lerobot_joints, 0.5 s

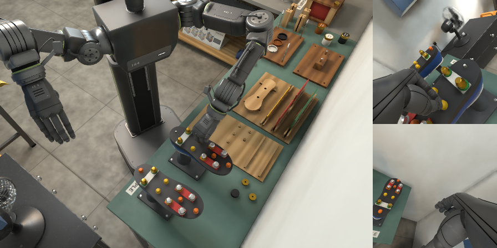R joints 6 122 24 101 -65 75 -158, 431 -368 477, 0 0 -100, 100 0 0, 81, tips 13 -10 103, 18 89 104, 3 90 105, -11 90 102, -24 88 86. L joints 103 29 -105 94 112 -45 -20, 511 -12 204, 1 0 -100, -21 98 0, 0, tips 12 -36 104, 14 -43 105, 5 -37 55, -8 -35 49, -18 -34 44. Torso joints 666. Base. Camera 891 -315 1015, -47 30 -83, 52 85 2
{"right_j1.pos": 5.8, "right_j2.pos": 121.9, "right_j3.pos": 24.0, "right_j4.pos": 100.7, "right_j5.pos": -64.7, "right_j6.pos": 75.0, "right_j7.pos": -157.5, "right_grip.pos": 100, "right_thumb_x.pos": 12.5, "right_thumb_y.pos": -10.4, "right_thumb_z.pos": 103.3, "right_index_x.pos": 17.8, "right_index_y.pos": 89.0, "right_index_z.pos": 104.3, "right_middle_x.pos": 3.3, "right_middle_y.pos": 89.6, "right_middle_z.pos": 105.3, "right_ring_x.pos": -10.6, "right_ring_y.pos": 89.9, "right_ring_z.pos": 102.2, "right_little_x.pos": -23.7, "right_little_y.pos": 87.8, "right_little_z.pos": 85.8, "left_j1.pos": 102.6, "left_j2.pos": 28.5, "left_j3.pos": -104.5, "left_j4.pos": 94.2, "left_j5.pos": 112.3, "left_j6.pos": -45.1, "left_j7.pos": -19.9, "left_grip.pos": 0, "left_thumb_x.pos": 11.6, "left_thumb_y.pos": -35.9, "left_thumb_z.pos": 104.4, "left_index_x.pos": 13.9, "left_index_y.pos": -43.4, "left_index_z.pos": 105.5, "left_middle_x.pos": 5.4, "left_middle_y.pos": -37.0, "left_middle_z.pos": 54.8, "left_ring_x.pos": -8.5, "left_ring_y.pos": -35.4, "left_ring_z.pos": 48.7, "left_little_x.pos": -18.3, "left_little_y.pos": -33.9, "left_little_z.pos": 44.2, "t1.pos": 665.5, "forward.pos": 0.0, "left.pos": 0.0, "turn_left.pos": 0.0}

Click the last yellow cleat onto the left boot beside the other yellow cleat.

{"right_j1.pos": 5.9, "right_j2.pos": 122.0, "right_j3.pos": 24.0, "right_j4.pos": 100.6, "right_j5.pos": -64.6, "right_j6.pos": 75.1, "right_j7.pos": -157.6, "right_grip.pos": 100, "right_thumb_x.pos": 12.5, "right_thumb_y.pos": -10.3, "right_thumb_z.pos": 103.3, "right_index_x.pos": 17.8, "right_index_y.pos": 89.0, "right_index_z.pos": 104.3, "right_middle_x.pos": 3.3, "right_middle_y.pos": 89.6, "right_middle_z.pos": 105.3, "right_ring_x.pos": -10.6, "right_ring_y.pos": 89.9, "right_ring_z.pos": 102.2, "right_little_x.pos": -23.7, "right_little_y.pos": 87.8, "right_little_z.pos": 85.8, "left_j1.pos": 102.6, "left_j2.pos": 28.6, "left_j3.pos": -104.3, "left_j4.pos": 94.3, "left_j5.pos": 112.2, "left_j6.pos": -45.4, "left_j7.pos": -19.8, "left_grip.pos": 0, "left_thumb_x.pos": 14.1, "left_thumb_y.pos": -46.8, "left_thumb_z.pos": 100.5, "left_index_x.pos": 15.2, "left_index_y.pos": -33.5, "left_index_z.pos": 101.5, "left_middle_x.pos": 5.1, "left_middle_y.pos": -38.0, "left_middle_z.pos": 53.6, "left_ring_x.pos": -8.6, "left_ring_y.pos": -35.5, "left_ring_z.pos": 47.9, "left_little_x.pos": -18.2, "left_little_y.pos": -34.9, "left_little_z.pos": 43.7, "t1.pos": 664.8, "forward.pos": -0.1, "left.pos": 0.0, "turn_left.pos": 0.0}
